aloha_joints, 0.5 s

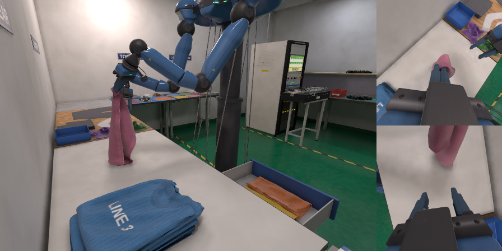R joints 25 9 102 27 -107 -102, 494 -305 1039, 22 38 -90, 97 -11 19, 58. L joints -23 27 97 22 -92 -33, 594 -93 1181, 31 -55 -78, -89 -46 -4, 4. Torso joints 845. Base. Camera 898 840 1278, -59 -75 -29, -78 62 -1
[-0.397, 0.478, 1.700, 0.392, -1.602, -0.580, 0.05, 0.443, 0.160, 1.789, 0.473, -1.871, -1.783, 0.62, 0.845, 0.000, 0.000, 0.000]

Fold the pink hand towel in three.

[-0.437, 0.304, 1.807, 0.345, -1.576, -0.569, 0.00, 0.370, 0.114, 1.798, 0.294, -1.770, -1.771, 0.59, 0.845, 0.000, 0.000, 0.000]
